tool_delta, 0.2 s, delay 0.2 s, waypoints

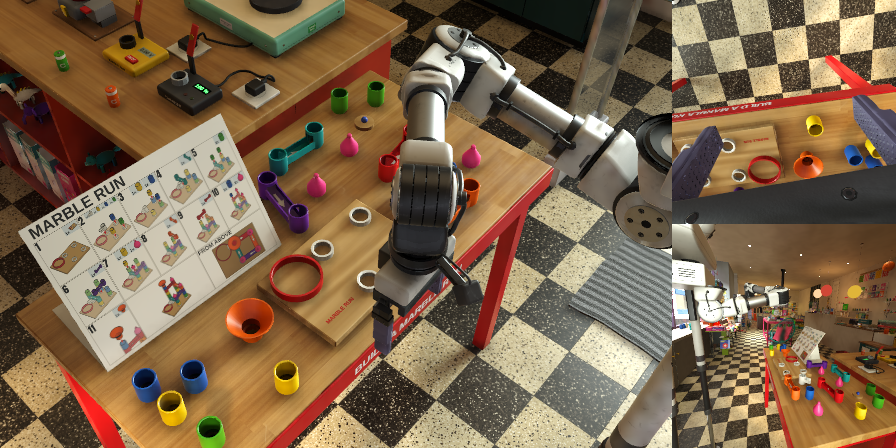R 95 789 548, 0 100 0, -61 0 -79, 110. Base. Camera 1145, 0 74 67, 100 0 0

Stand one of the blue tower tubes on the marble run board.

R500500499 B534569555
